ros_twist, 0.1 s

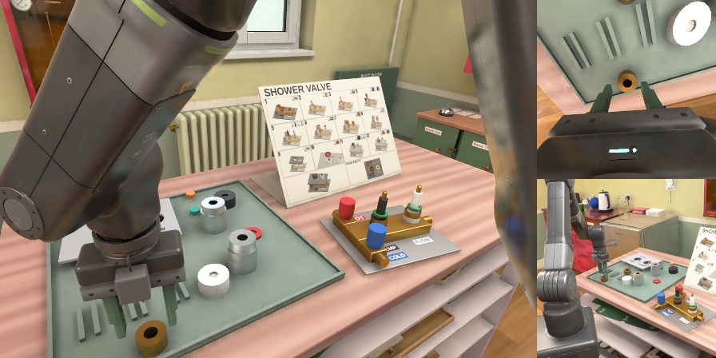R 258 409 57, 0 -1 -100, 33 -94 0, 52. Base. Camera -36 252 418, 89 1 -45, 3 -100 3

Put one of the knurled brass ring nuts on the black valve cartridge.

twist: {linear: {x: 0.000, y: -0.002, z: -0.089}, angular: {x: 0.00, y: 0.00, z: 0.00}}
gripper: {position: 0.052}
cmd_vel: {linear: {x: 0.000, y: 0.000}, angular: {z: 0.00}}
